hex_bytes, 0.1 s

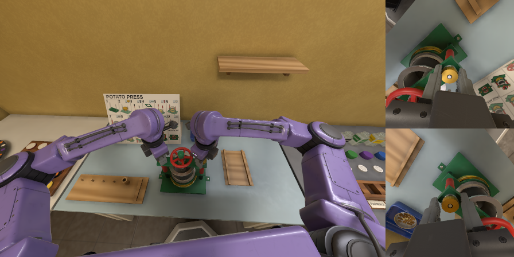R 41 471 244, 0 100 0, -67 0 -74, 39. L -129 470 252, 0 100 0, -60 0 80, 29. Base. Head -6 49. Camera 670, 0 75 66, 100 0 0

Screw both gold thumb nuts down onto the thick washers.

8008068027FC7FE7F595E800800800800800800CA1800800800800800
